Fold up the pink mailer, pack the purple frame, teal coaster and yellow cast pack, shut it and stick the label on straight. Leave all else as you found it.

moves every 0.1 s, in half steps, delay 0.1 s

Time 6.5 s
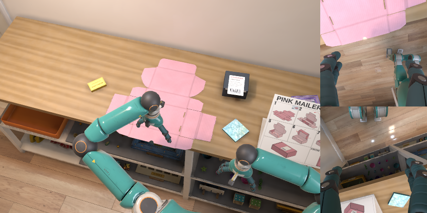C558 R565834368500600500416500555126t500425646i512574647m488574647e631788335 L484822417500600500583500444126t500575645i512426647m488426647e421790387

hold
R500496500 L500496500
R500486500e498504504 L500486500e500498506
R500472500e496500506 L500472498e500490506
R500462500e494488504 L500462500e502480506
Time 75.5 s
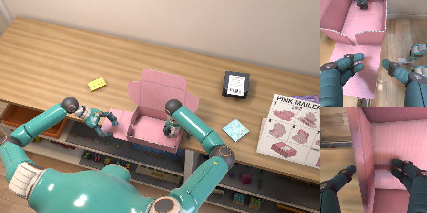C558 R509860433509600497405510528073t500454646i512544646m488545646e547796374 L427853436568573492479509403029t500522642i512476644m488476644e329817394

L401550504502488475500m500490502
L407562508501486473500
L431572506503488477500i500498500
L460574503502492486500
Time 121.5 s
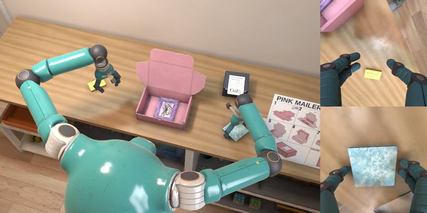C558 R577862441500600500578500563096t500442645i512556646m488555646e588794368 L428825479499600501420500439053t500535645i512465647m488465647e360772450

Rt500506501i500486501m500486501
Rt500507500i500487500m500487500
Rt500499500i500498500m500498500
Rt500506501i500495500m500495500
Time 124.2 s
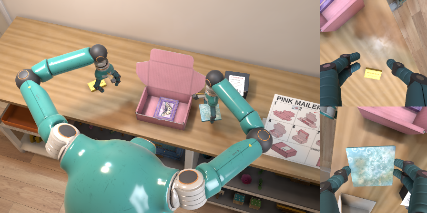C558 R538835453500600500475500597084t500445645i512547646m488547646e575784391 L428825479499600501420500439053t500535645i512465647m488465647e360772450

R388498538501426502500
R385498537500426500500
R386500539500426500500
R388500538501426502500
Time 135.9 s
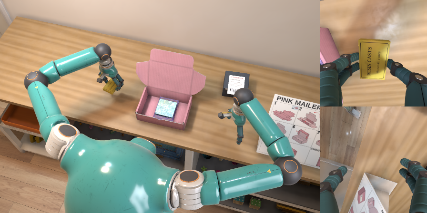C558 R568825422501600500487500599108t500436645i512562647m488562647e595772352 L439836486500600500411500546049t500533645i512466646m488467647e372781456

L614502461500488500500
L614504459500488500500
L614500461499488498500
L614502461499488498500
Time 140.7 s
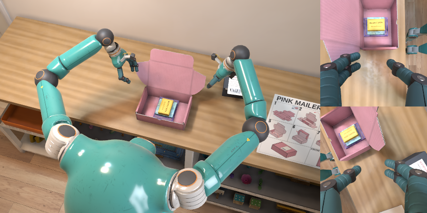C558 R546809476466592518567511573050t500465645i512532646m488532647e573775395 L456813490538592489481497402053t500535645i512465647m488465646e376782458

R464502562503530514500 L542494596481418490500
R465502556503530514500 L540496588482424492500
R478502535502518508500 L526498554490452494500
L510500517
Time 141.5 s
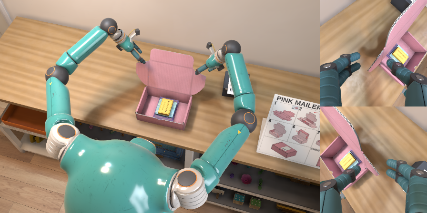C558 R538810489461588527580518557052t500465645i512534647m488534647e567775400 L465812510547588503539482410053t500535646i512465647m488465646e385781461

R471550489498502501500 L518550471
R467556486495506503500 L523556467496494500500
R470546487491512505500 L520546470491488500500
R480522493483528510500 L512522480479472500500
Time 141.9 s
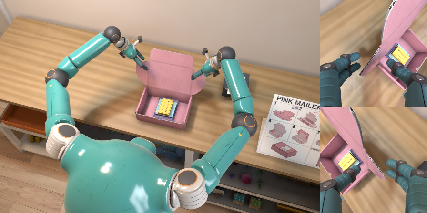C558 R532820487461588526582520554052t500465645i512534647m488534647e568782399 L469822504547588502542480412053t500535646i512465647m488465646e384787460

R491500496472544516500 L506500490468456500500
R495486498469550518500 L505486497463450500500
R495486498469552518500e491484509 L504486495462448501500
R494486497468552516500e493482508 L505486493463448503500
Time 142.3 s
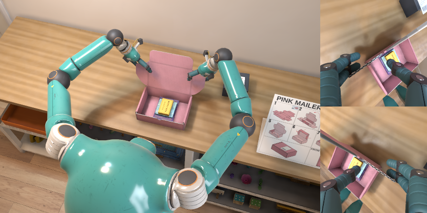C558 R530820486459589521591538519052t500465645i512534647m488534647e566781401 L471822502546588497568462437053t500535646i512465647m488465646e386787461

R488484495468552516500 L508486489463448504500
R481486495469552515500 L513486486463448504500m500501501e512486505
R475486496470550512500 L518486483465450503500m500503501
R468488500475542509500m500496500 L527488483474458503500m500505500
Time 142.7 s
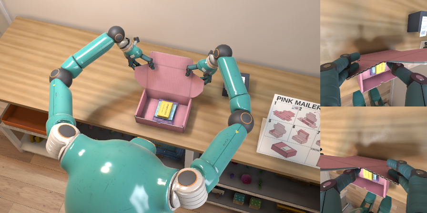C558 R527817485456588517584547473054t500465645i512534647m488539647e564778402 L472819500546588491586453480055t500535646i512465647m488461647e388785462

R459492505482536508500t500499500m500493499 L536494482479466503500t500501499m500508499
R456494507488526507500t500501500i500499500m500497499 L540494482485474502500t500499499i500501499m500503499
R463492504495512503500t500505499i500496499m500495499 L534490483494486501500t500495499i500504499m500505499
R492472491506490499500t500507499i500495499m500494499 L502472487506508499500t500491499i500507499m500508499
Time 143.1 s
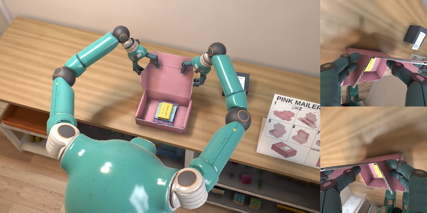C558 R520815485456588515573545448055t500466645i512535647m488542647e562778404 L479817496546588490589455507056t500534645i512464647m488457647e392784462

R517444477516470496500t500504499 L474448490516528496500t500495499i500508499m500507499
R527418474523458492500t500495501i500499500m500492500 L464424493522538494500t500497500
R521408477525450488500m500493500 L461418496525540491500t500507501i500497500m500506500
R506428490525444479500m500494501 L443448513521522468500m500506500
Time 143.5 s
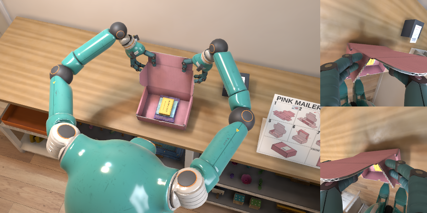C558 R523802481456588517584547473049t500468645i512532646m488537646e566771401 L474804494547588492586453483045t500528644i512470646m488462646e387778462

R490452503522438469500m500498500 L422490532512500440500i500496501m500503501e373546450
R476472511519438464500 L411528545504482425500m500501500e352554425
R472480511519438464500m500501500 L414544551498472423500m500499500e369546418
R476490511516438463500 L444536536497478449500t500501500e423530445
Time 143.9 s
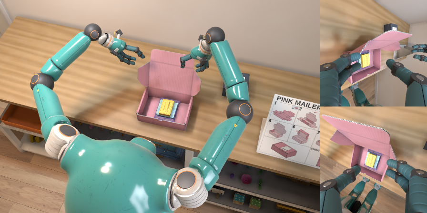C558 R521792481470594515594526521052t500465646i512534646m488533646e559762406 L458803501580560500559422480052t500535645i512466647m488466647e359788448

R476490514518438462500 L481514515
R474488515520438461500e467468511
R473496513518438462500 L500504500
R471494514518438462500
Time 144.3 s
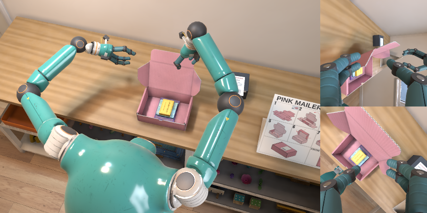C558 R516790484491598519576495565052t500465646i512534646m488534647e551756409 L454806505588547505547413484053t500535645i512466647m488465646e355789445

R472496516518440462500
R479502528517444465500
R488510544516448468500
R501522559510468481500
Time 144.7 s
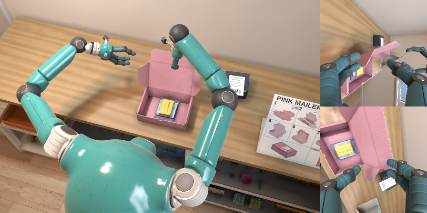C558 R511790490507595531536468588052t500465646i512534646m488534647e546755411 L454806505588547505547413484053t500535645i512466647m488465646e355789445

R513530568503490494500
R512522546
R505508518502500499500
hold
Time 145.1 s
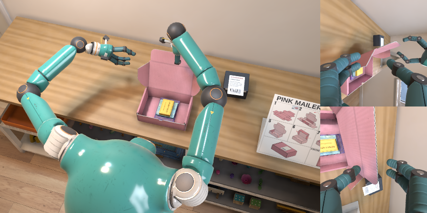C558 R513795501509593534525464590052t500465646i512534646m488534647e539757415 L454806505588547505547413484053t500535645i512466647m488465646e355789445

R501500497
hold
R500504500 Lt500504500i500496500m500497500
R500524496497500502500 Lt500511500i500489500m500490500
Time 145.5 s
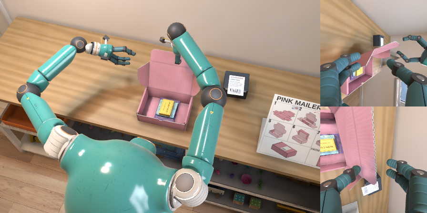C558 R513795501510593535525464590052t500465646i512534646m488534647e539757415 L454806505588547505547413484053t500535645i512466647m488465646e355789445

R500546491492500502500 Lm500490500
R500558491492500502500e507524501
R500558491e513524499
R499538494512500498500
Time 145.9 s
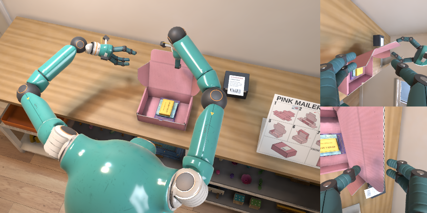C558 R513805499509595531525468591052t500465646i512534646m488534647e541763415 L454806505588547505547413484073t500546645i512456647m488456647e355789445

R501518497530500492500
R501504497540500489500
R500500496542500488500
R497498490542498488500
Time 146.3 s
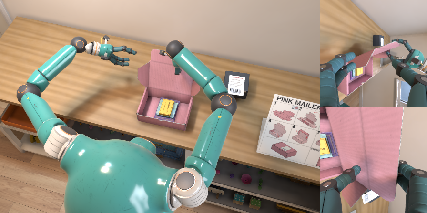C558 R513808499514584552522446581052t500465646i512534646m488534647e553766410 L454806505588547505547413484074t500546645i512455647m488455646e355789445

R493498483542498488500
R493500479542500488500
R493500476542500488500e525516484
R493502476542500488500e520520487
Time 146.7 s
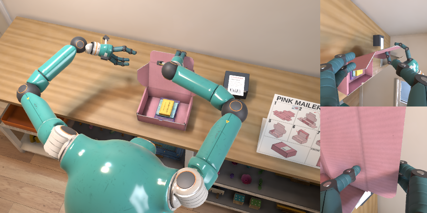C558 R512807496521562576516422560053t500464646i512535646m488535647e560769406 L454806505588547505547413484074t500546645i512455647m488455646e355789445

R493504476543500490500e514532492
R493510476542500488500i500499500e509542495
R493514476543500487500e501546497
R495518480543502487500i500497500e495550498
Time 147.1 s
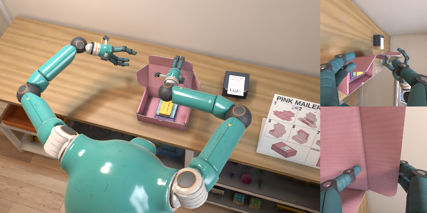C558 R510807490524533591509406532054t500465645i512537647m488537647e563777404 L454806504588547505547413484074t500546645i512455647m488455646e355789445

R495524482543502487500m500496499e489556501
R494530478543500487500i500496500e487558501
R493534472539500487500t500497500i500495500e484558500
R492538473523500492500i500494500m500494500e486548499
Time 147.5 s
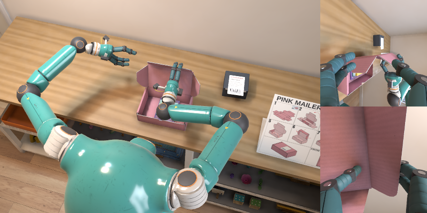C558 R509810485525501597501400500055t500465646i512538647m488537646e561788404 L454806505588547505547413484074t500546645i512455647m488455646e355789445

R494542478t500499500i500494500m500494500e489534497
R498544488489502501500t500501500i500494500m500494500e495518496
R501542497475502505500t500501500e501504497
R503516510473502506500i500493499m500493499
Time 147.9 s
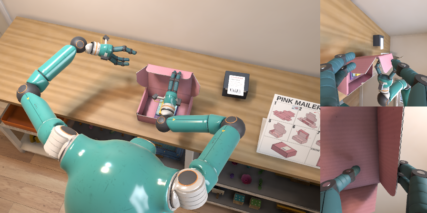C558 R508817481525499597501400499055t500464645i512537647m488537647e560792403 L454806504588547505547413484074t500546645i512455647m488455646e355789445

R507480521479502503500m500492499
R508452527483500503500i500493499
R509440525486500503500e511444503
R510434497474498510500m500497500e526430493
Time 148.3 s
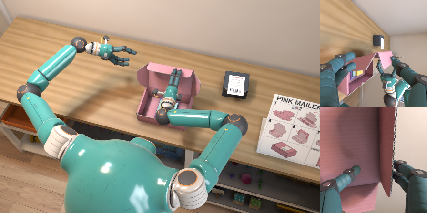C558 R509810486525515596505401515049t500464645i512531646m488531646e562783403 L454806505588547505547413484074t500546645i512455647m488455646e355789445

R511430462459494521500i500501500m500501500e543420474
R516438443448496538500i500504500m500504500e553424459
R523450443444502552500i500505500e552440450
R532472464449512565500e548470450
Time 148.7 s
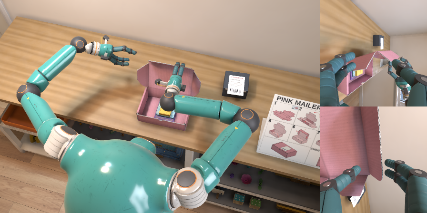C558 R512799476516548586524413544050t500465645i512532646m488532646e573768395 L454806505588547505547413484074t500546645i512455647m488455646e355789445

R544490489456526577500e541498454
R552508507459534583500e535520460
R554510515462536583500
R556514514464538582500
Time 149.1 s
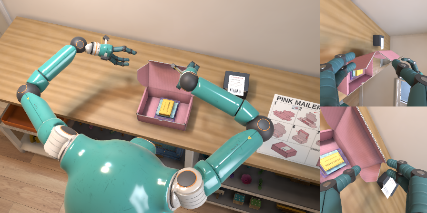C558 R521798474493576564572459556052t500465645i512534646m488534646e580770386 L454806505588547505547413484074t500546645i512455647m488455646e355789445

R556514514465538581500
R554514515465538581500
R553516514464538580500
R553518514464536580500
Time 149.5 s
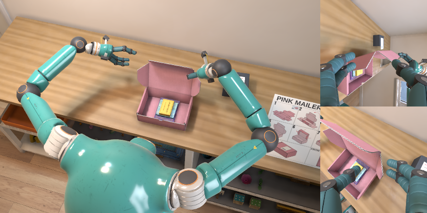C558 R532801477460577549591526533052t500465645i512534646m488534646e583780381 L454806505588547505547413484074t500546645i512455647m488455646e355789445

R553518514465536581500
R552518512465538581500
R549518509467536576500
R531512506479524548500
